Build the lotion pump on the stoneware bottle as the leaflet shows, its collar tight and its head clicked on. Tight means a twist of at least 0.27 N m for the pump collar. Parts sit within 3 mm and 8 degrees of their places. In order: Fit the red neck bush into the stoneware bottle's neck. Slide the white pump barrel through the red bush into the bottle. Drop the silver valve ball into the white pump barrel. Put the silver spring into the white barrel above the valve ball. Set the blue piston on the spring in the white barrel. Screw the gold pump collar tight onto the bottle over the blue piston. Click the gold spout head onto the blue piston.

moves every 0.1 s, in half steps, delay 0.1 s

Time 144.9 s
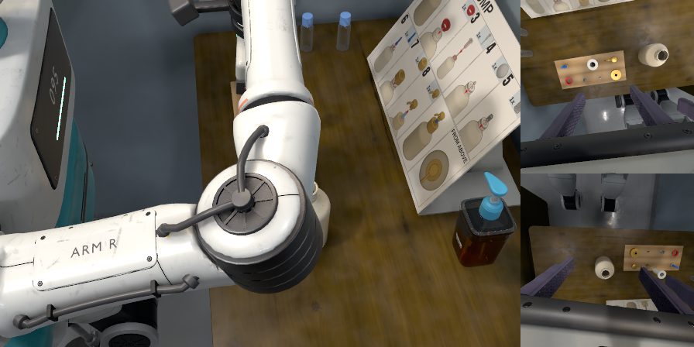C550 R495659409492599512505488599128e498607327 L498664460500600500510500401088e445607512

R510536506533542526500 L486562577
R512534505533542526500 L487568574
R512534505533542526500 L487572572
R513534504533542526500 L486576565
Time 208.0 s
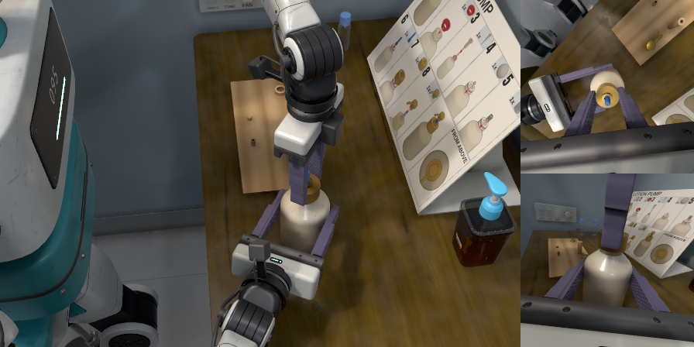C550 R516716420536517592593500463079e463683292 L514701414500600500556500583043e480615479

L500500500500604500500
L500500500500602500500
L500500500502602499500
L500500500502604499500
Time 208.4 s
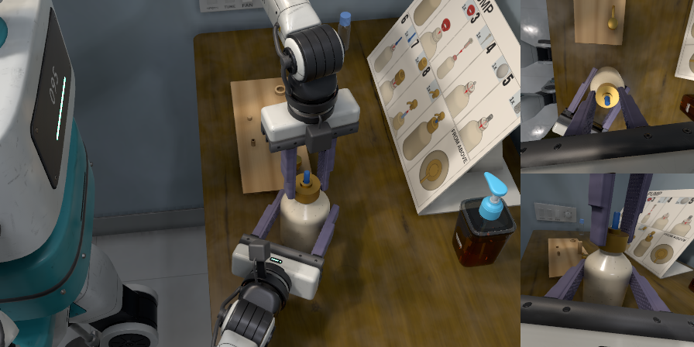C550 R516716420536517592593500463079e463683292 L514701414500600500598500521043e480617479

L500500500500604500500e500500500
L500500500500604500500
L500500500500604500500
L500500500500604500500
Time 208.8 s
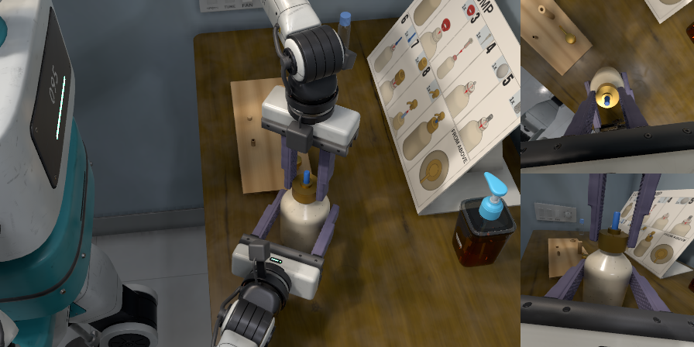C550 R516716420536517592593500463079e463682292 L514702414500600500584500445043e480618479

L500500500500604500500
L500500500499604498500
L500500500499602498500e497496504
L500500500500580500500
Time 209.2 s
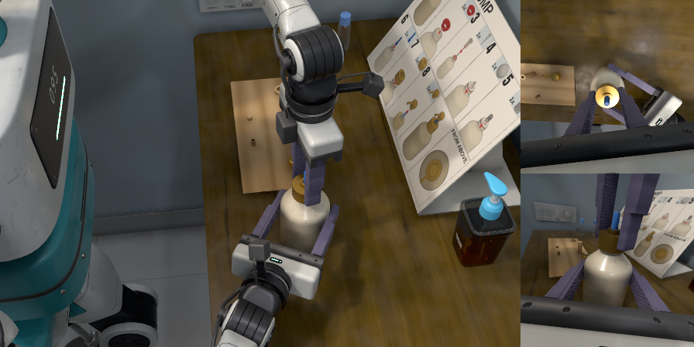C550 R516716420536517592593500463079e463682292 L514702414500600500521500402043e480620480

L500500500500554500500
L500500500500542500500
L500500500500538500500
L500500500500536500500
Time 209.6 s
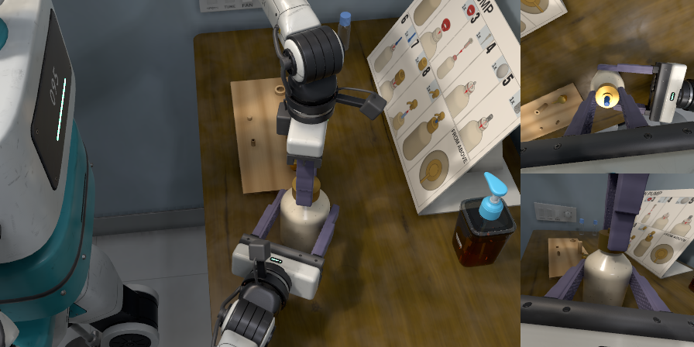C550 R516716420536517592593500463079e463683292 L514702414500600500479500402043e480619479

L500500500500536500500
L498500501500526500500
L496500502500514500504
hold
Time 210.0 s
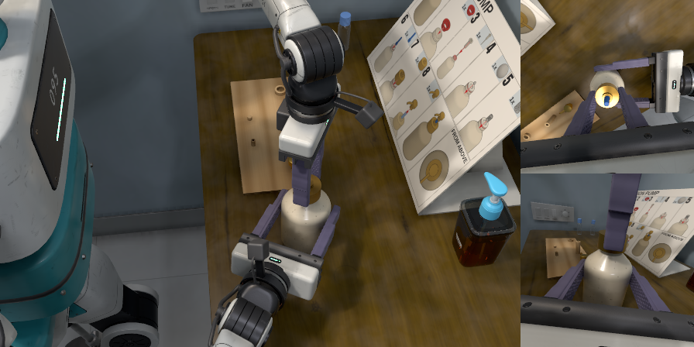C550 R517716420538517591592500461079e460685292 L514702414500600500462500407043e480620479

hold
hold
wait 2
L500500500500500500500
hold
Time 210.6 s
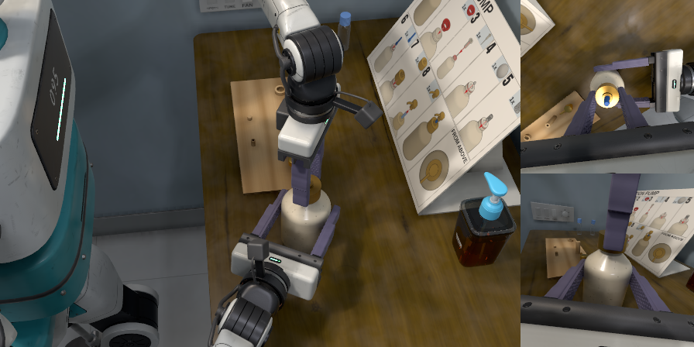C550 R517716420538517591592500461079e460685292 L514702414500600500462500408043e480620480

hold
hold
L500500500500502500513
hold
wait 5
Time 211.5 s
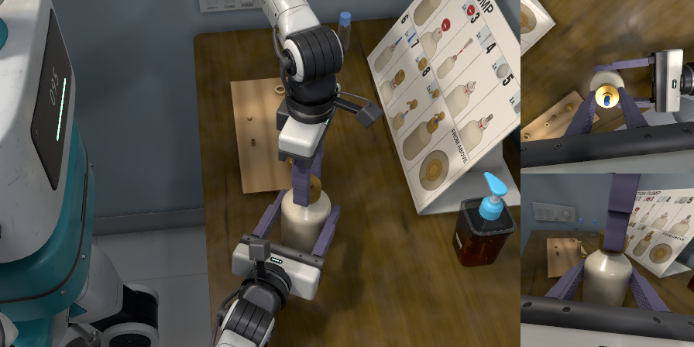C550 R517716420537517591593500462079e462684292 L514702414500600500463500407043e480620480

hold
hold
hold
L500496500500502500500
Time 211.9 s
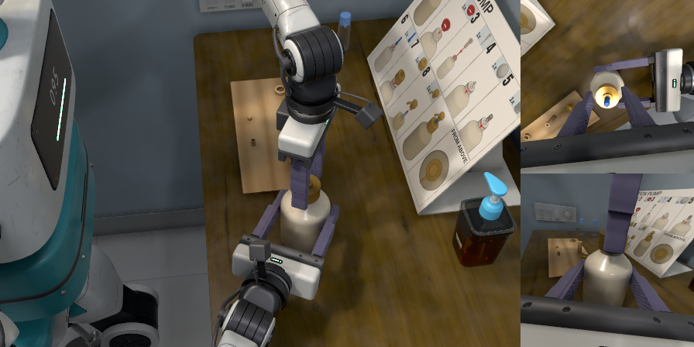C550 R517716420536517592593500463079e463683292 L514702414500600500462500407056e480620480

L498486501500506500500
L496470502
L498450501
L499436507500494500486
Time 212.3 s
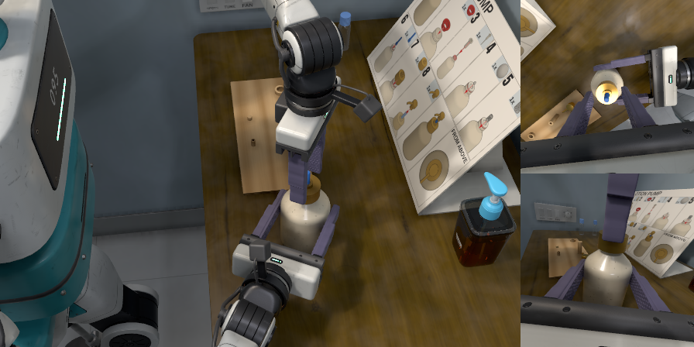C550 R517716420536517592593500463079e463683292 L514697414500600500459500409056e480618480

L498446530499466503500
L497462551497436504500
L496478563497422504500
L494492564497416504500e466490547
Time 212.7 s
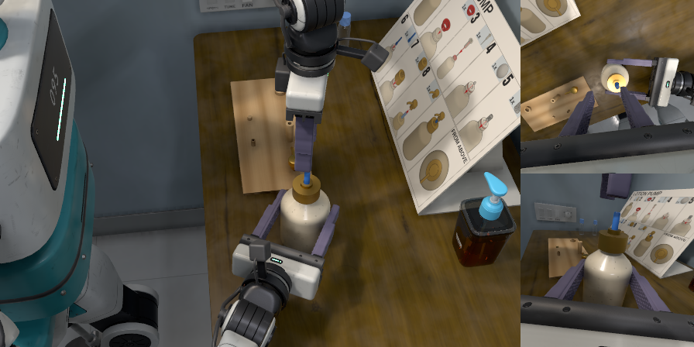C550 R516716420536517592593500463079e463683292 L513686422499600499491498400042e476613486

L494514564498410505500e466498544
L495534561497406504500e466512544
L495560561497404504500e469524541
L496576558497404504500
